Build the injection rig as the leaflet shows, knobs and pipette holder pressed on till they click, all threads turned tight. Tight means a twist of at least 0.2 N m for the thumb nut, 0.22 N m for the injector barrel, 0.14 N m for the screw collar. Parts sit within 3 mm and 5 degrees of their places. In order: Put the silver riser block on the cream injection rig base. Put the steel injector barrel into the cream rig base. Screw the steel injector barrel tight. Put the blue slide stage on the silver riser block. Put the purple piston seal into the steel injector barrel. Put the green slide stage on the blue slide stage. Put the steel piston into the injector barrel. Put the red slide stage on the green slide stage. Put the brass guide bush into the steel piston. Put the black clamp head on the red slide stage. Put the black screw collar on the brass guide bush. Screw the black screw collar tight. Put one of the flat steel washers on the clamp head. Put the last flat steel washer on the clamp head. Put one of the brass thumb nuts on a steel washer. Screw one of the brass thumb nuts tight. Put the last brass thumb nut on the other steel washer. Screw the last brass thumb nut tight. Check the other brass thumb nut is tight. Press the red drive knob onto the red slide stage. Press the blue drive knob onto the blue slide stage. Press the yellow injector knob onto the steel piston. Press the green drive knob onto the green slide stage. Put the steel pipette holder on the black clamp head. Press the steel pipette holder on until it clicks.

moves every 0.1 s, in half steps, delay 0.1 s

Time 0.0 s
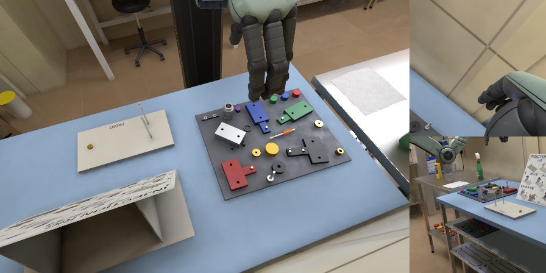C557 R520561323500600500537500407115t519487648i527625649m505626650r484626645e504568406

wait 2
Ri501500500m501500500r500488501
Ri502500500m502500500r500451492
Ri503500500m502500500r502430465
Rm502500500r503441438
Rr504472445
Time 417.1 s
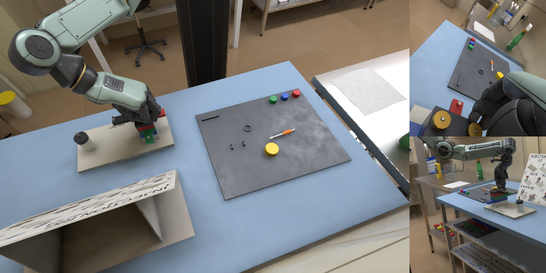C557 R452618339500600500600500506021t519536649i531576649m508577649r487549580e457556410

Rt500499500i500496500m500496500
Rt500501500i500499500m500499500
Rt501509498i499497499m500497499r500500498
Rt502516496i499494498m500495498r500500496
R498500501500514500500t502518494i499492497m499493497
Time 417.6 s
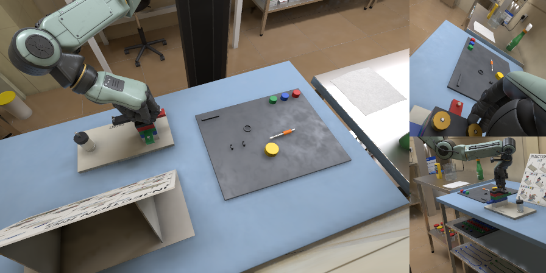C557 R452618339500600500600500506018t519537649i531574650m508575650r487549579e457556410

R500500500500546500500r500500496
R501500502500574500500t501517495i498490497m499491496r500500497
R501498502500584500500t502516495m500493497r500500497
R503500501498586501500r500501497
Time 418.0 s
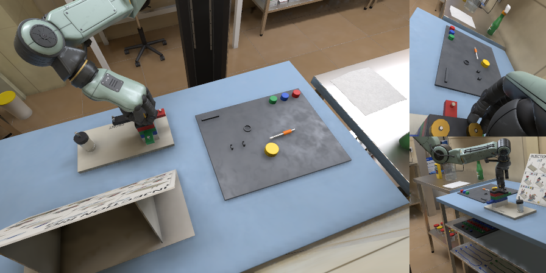C557 R452619339500600501594500466015t518539648i531574650m507573649r487549574e461565423

R503500501498584501500
R500498500498580501500t504517495m500494498r500501497
R500500500498576501500
R502500499498572501500r500501497
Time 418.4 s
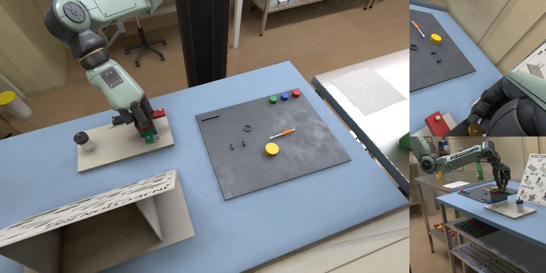C557 R452618340500600501555500417015t518539648i531573650m507573649r487550570e469574440

R502500499500566500500
R502500499500562500500
R502500499499562503500r500501499
R502500499499560503500
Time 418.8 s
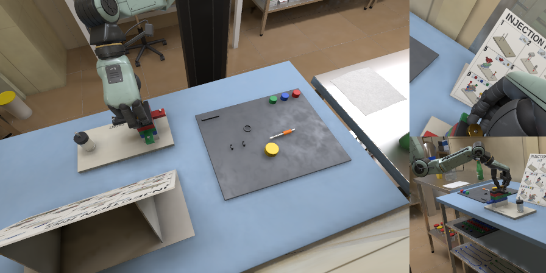C557 R452618340501600500507500400015t518539648i531573650m507573649r487551568e476577449

R502500499501558502500
R502500499501558502500
R499500498501560502500
R500500500501560502500
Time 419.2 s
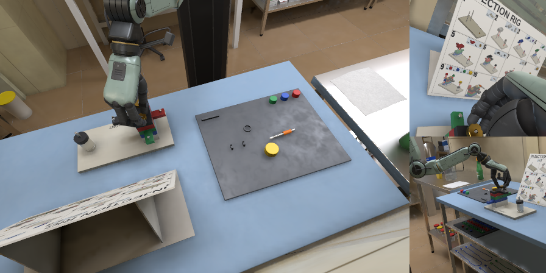C557 R452618340500600500462500408015t518539648i531573650m507573649r487552567e480578451

R502500499501558502500
R501500497502558499500
R499500498502564499500
R499500498503568501500
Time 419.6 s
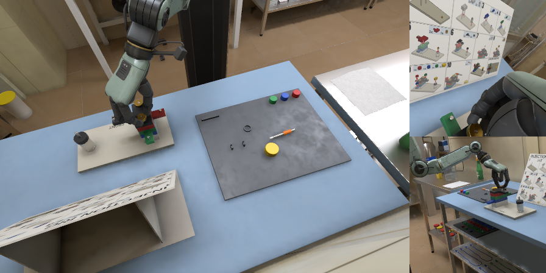C557 R453618340501600499424500434015t518539648i531573650m507573649r487552567e482577446

R501500497503570501500
R499500498503576501500
R499500498503580501500
R499500498504582500500
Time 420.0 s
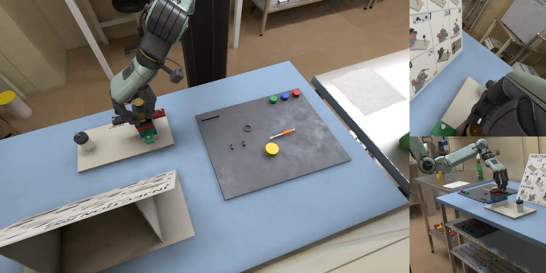C557 R453618340500600499401500485015t518539648i531573650m507573649r487552567e484572432

R499500498504582498500
R499500498504582498500
R500498500504556498500t506517495
R500498500502522499500
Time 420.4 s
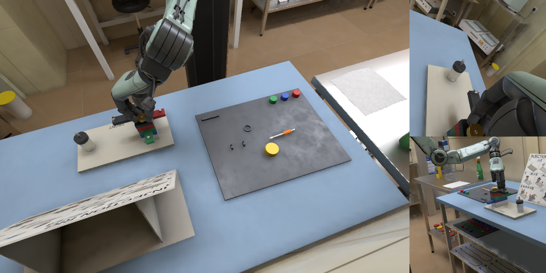C557 R453618339500600499410500544015t518539648i531573650m507573649r487552567e484564415

R498500501502504499500
hold
Rt504515496
Rt501507498i499496499m500498499
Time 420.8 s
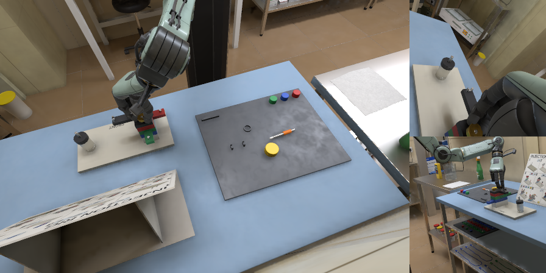C557 R453619339500600499412500548015t519539648i531573650m507572649r487552567e483563414

R500500500502498499500t499500500i500501500m500501500
R500500500502496499500
R500500500500496500500t500499500i500501500m500501500
R500500500500494500500i500501500m500501500
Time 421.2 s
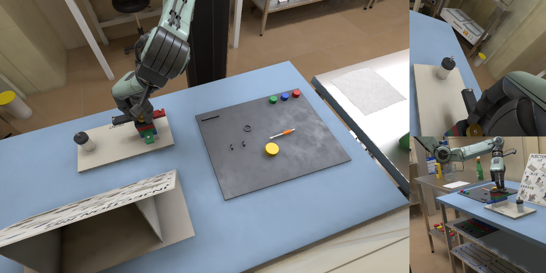C557 R453618339500600500412500547018t518537649i531574650m507574649r487552567e484563415

R500500500500492500500t501499500i500502500m500502500
R500500500500470500500t501496500i500505500m500505500
R500502500500440500500i500504500m500505500
R499500503500424500500i500502500
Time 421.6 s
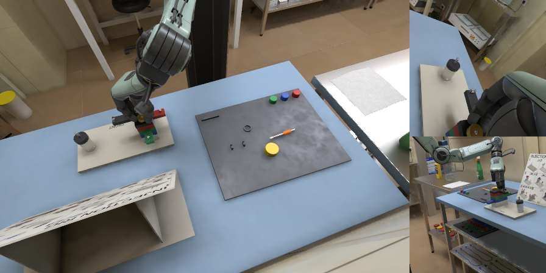C557 R453619339500600500405500530024t519534649i531578650m507578649r487552567e484568422

R500500504500420500500i500501500r500498505
R499500503497418499500m501500500r500499506
R499500503497422499500r500499506
R501500502498428501500r500499506
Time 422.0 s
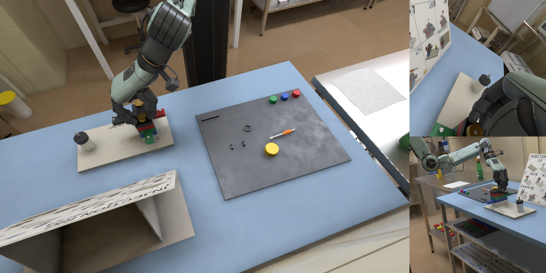C557 R453618340500600501405501469028t519532649i531580650m508580649r487550572e483575439

R500502500498432501500r500499506
R498502501497434499500r500499505
R498500501497438499500
R498500501499440498500
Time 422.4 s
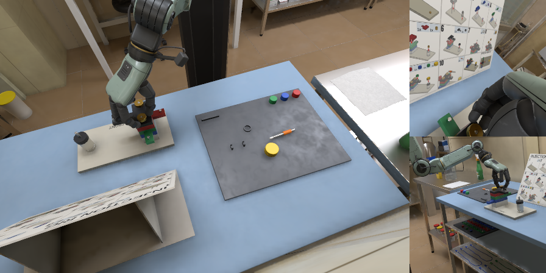C557 R453618340500600500433500426028t519532649i531580650m508580649r487549579e481578449

R498500501499440498500
R500500500497442499500
R500500500498442501500
R498500501500442500500
